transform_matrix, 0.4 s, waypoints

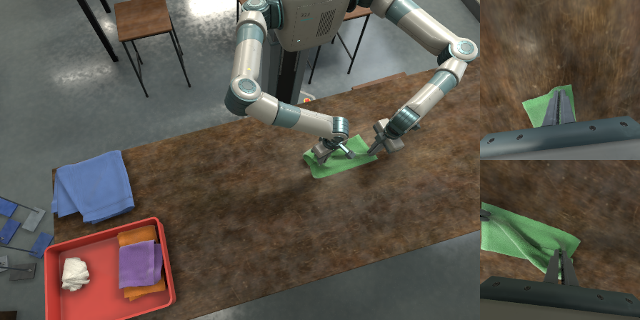R 623 -124 57, 0 0 -100, 24 -97 0, 7. L 636 104 19, 0 -11 -99, 100 4 -1, 4. Base. Camera 1034 -548 1238, -40 8 -91, 28 96 -4
right matrix: 0.970 0.242 0.002 0.623 0.242 -0.970 0.003 -0.124 0.002 -0.003 -1.000 0.057; gripper: 0.007
left matrix: -0.045 0.999 -0.004 0.636 0.993 0.044 -0.114 0.104 -0.113 -0.009 -0.994 0.019; gripper: 0.004
base: 0.000 0.000 0.000

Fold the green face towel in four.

right matrix: 0.971 0.240 0.002 0.629 0.240 -0.971 -0.003 -0.132 0.001 0.004 -1.000 0.059; gripper: 0.005
left matrix: -0.045 0.999 -0.003 0.636 0.993 0.044 -0.107 0.106 -0.107 -0.007 -0.994 0.014; gripper: 0.002
